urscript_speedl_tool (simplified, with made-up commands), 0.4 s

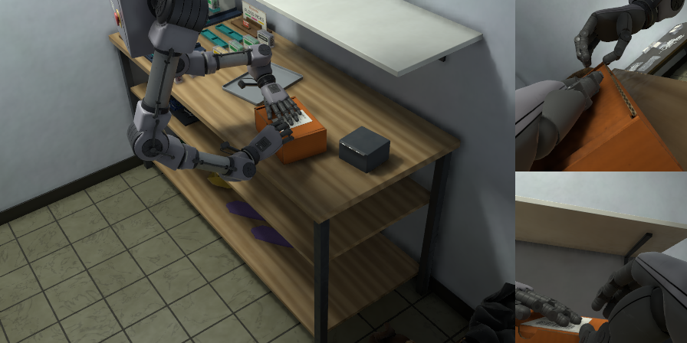R -5 1102 1548, 43 46 78, 63 -77 10, 21, tips 24 34 121, 23 70 126, 5 71 125, -13 71 122, -33 71 110. L -6 1165 1692, 15 93 -33, -38 36 85, 29, tips 56 -104 74, 30 -143 98, 5 -154 102, -20 -145 97, -44 -122 86. Base. Camera 1205, -4 63 78, 100 6 0

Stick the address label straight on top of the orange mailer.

right: speedl(in_tool([0.000, 0.000, 0.000, 0.00, 0.00, 0.00]), a=5)
right: rq_move(94)
right: set_thumb([-0.001, 0.008, 0.000])
right: set_index([0.000, 0.000, 0.000])
right: set_middle([0.000, 0.000, 0.000])
right: set_ring([0.000, 0.000, 0.000])
right: set_little([0.000, 0.000, 0.000])
left: speedl(in_tool([0.023, 0.077, -0.038, 0.00, 0.00, 0.00]), a=5)
left: rq_move(186)
left: set_thumb([0.000, 0.000, 0.000])
left: set_index([0.000, -0.003, -0.002])
left: set_middle([0.000, 0.003, 0.002])
left: set_ring([0.000, 0.000, 0.000])
left: set_little([0.000, 0.000, 0.000])
set_base([0.000, 0.000, 0.000])
